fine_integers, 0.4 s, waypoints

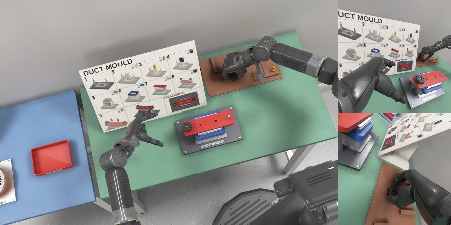R 574 -214 27, 0 0 -100, 59 81 0, 26, tips 15 25 124, 24 66 125, 6 65 126, -9 40 63, -21 39 57. L 531 164 142, -26 -70 -67, -94 34 0, 96, tips 15 11 123, 24 -102 125, 6 -105 125, -10 -40 66, -21 -39 59. Base. Camera 27 275 1641, 33 -12 -94, -56 -82 -10
57427,-21415,2746,-9718,-29855,-7,2584,1545,2467,12440,2376,6631,12512,602,6471,12595,-950,3987,6293,-2086,3904,5701,53088,16364,14170,13695,-19566,6037,9600,1495,1093,12342,2378,-10241,12543,601,-10522,12511,-977,-4014,6597,-2092,-3890,5949,0,0,0

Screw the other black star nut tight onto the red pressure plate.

57436,-21444,3436,-9720,-29853,-10,1125,1702,4281,11952,2310,5846,12342,562,5379,12192,-943,3981,5831,-1996,3904,5431,53084,16366,14172,13685,-19562,6054,9551,1500,1050,12409,2317,-10376,12463,599,-10525,12507,-983,-4010,6560,-2060,-3894,5952,2,11,0
